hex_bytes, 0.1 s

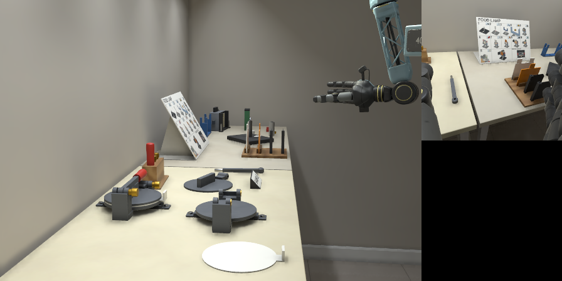R 432 147 1821, -87 7 49, 48 -7 87, 152, tips 0 -92 176, 30 90 178, 0 90 178, -30 90 178. Camera 1345, 0 17 99, 100 0 0

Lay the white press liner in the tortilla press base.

7687F980C800800800000800800800800800800800800800800800800
